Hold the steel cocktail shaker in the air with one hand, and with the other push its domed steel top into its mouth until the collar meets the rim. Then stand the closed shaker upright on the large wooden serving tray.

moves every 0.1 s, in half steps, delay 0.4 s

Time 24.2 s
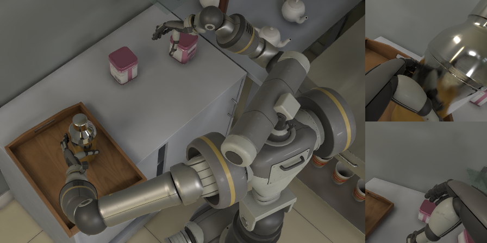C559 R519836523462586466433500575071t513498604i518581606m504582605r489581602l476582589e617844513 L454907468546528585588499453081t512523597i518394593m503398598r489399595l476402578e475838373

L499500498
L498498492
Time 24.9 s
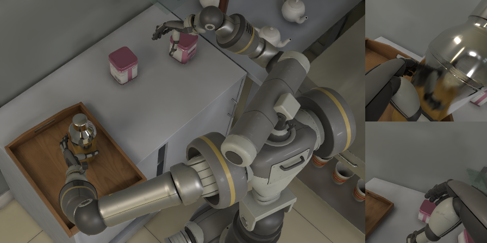C559 R519836523462586466433500575071t513498604i518581606m504582605r489581602l476582589e617844513 L453907467545528584588499453081t513522596i518399596m503398597r489398594l476401577e474837372

L468464437
L468460437
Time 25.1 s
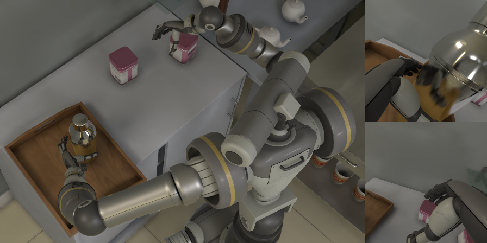C559 R519836523462586466433500575071t513498604i518581606m504582605r489581602l476582589e617844513 L452906463545529584588499453081t513522596i518399596m503398597r489398594l476401577e474834370

L469460442
L476466454
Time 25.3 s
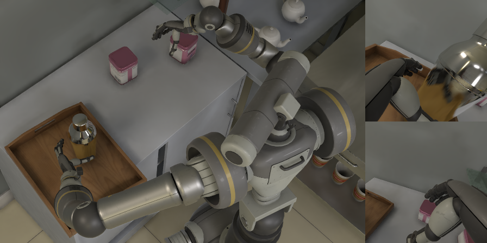C559 R519836523462586466433500575071t513498604i518581606m504582605r489581602l476582589e617844513 L449903458545529584588499453081t513523596i518399596m503398597r489398594l476401577e474831368

L483474468
L491484482
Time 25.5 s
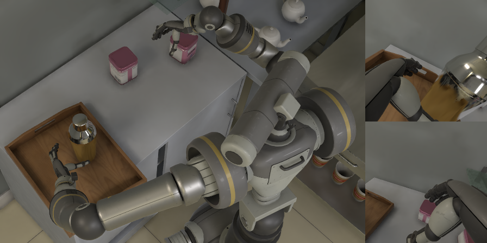C559 R519836523462586466433500575071t513498604i518581606m504582605r489581602l476582589e617844513 L445899451545529584588499453081t513523596i518399596m503398597r489398594l476401577e474825364

L495494491
hold
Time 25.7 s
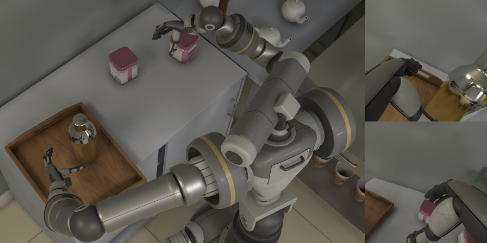C559 R519836523462586466433500575071t513498604i518581606m504582605r489581602l476582589e617844513 L442895445545529584588499453081t513523596i518399596m503398597r489397594l476401577e474821362

hold
hold
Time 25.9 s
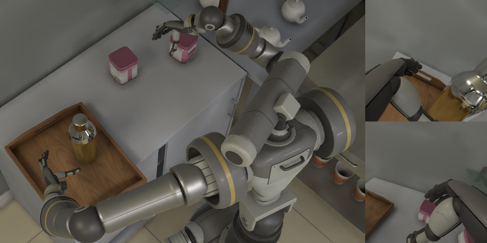C559 R519836523462586466433500575071t513498604i518581606m504582605r489581602l476582589e617844513 L441892442545529584588499453081t513523596i518399596m503398597r489397594l476401577e474820361

hold
hold
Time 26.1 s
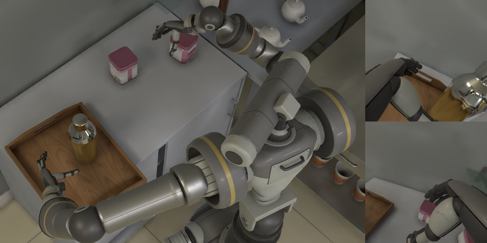C559 R519836523462586466433500575071t513498604i518581606m504582605r489581602l476582589e617844513 L440892441545529584588499453081t513523596i518399596m503398597r489397594l476401577e474820361

hold
hold
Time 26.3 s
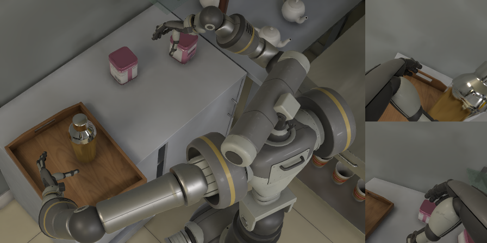C559 R519836523462586466433500575071t513498604i518581606m504582605r489581602l476582589e617844513 L440892441545529584588499453081t513523596i518399596m503398597r489397594l476401577e474820361

hold
hold
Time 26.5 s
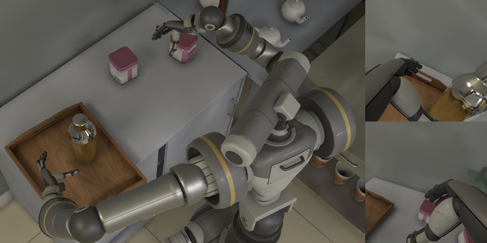C559 R519836523462586466433500575071t513498604i518581606m504582605r489581602l476582589e617844513 L440892441545529584588499453081t513523596i518399596m503398597r489397594l476401577e474820361

hold
hold
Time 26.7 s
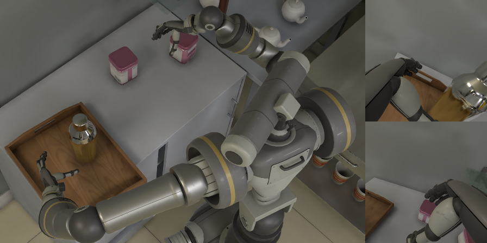C559 R519836523462586466433500575071t513498604i518581606m504582605r489581602l476582589e617844513 L440892441545529584588499453081t513523596i518399596m503398597r489397594l476401577e474820361

hold
hold
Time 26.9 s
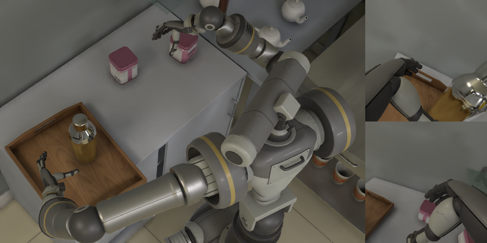C559 R519836523462586466433500575071t513498604i518581606m504582605r489581602l476582589e617844513 L440892442545529584588499453081t513523596i518399596m503398597r489397594l476401577e474820361

done
